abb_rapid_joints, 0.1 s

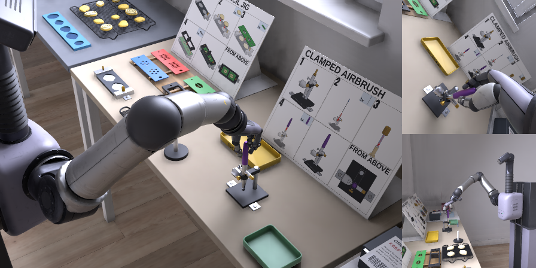R joints 161 36 11 114 -79 -31 54, 513 -218 155, -1 -1 -100, 100 -6 -1, 16, tips 12 25 104, 19 54 105, 5 54 105, -8 34 52. Torso joints 663. Base. Camera -240 -892 972, 53 59 -61, 74 -68 -1
MoveAbsJ [160.7,35.8,10.7,113.6,-78.9,-31.2,54.0], vmax, fine, tool0;
g_MoveTo 15.8;
Set_thumb [12.3,25.4,104.2];
Set_index [19.5,53.7,105.3];
Set_middle [4.6,53.8,105.4];
Set_ring [-8.4,34.5,51.7];
Set_torso [663.4];
Set_base [0.0,0.0,0.0];

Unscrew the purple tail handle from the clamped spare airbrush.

MoveAbsJ [158.9,16.7,8.3,112.4,-75.5,-38.7,91.5], vmax, fine, tool0;
Set_thumb [12.3,25.0,104.2];
Set_index [19.4,52.9,105.2];
Set_middle [5.4,53.8,105.4];
Set_ring [-8.4,34.2,54.7];
